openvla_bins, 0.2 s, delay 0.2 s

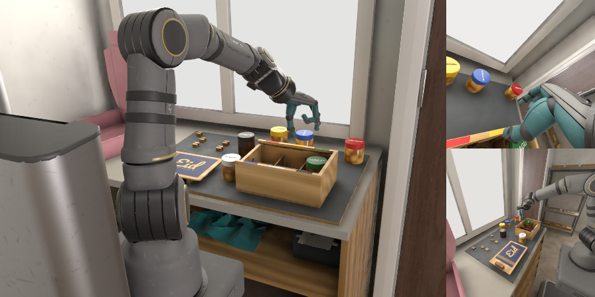R 199 -46 1017, 17 89 42, 94 -28 21, 33, tips 13 8 104, 13 70 105, 5 37 62. Base. Camera 500, -6 -92 -40

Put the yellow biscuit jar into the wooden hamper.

119 118 163 126 122 132 104 128 128 128 128 128 128 128 128 128 128 128 128
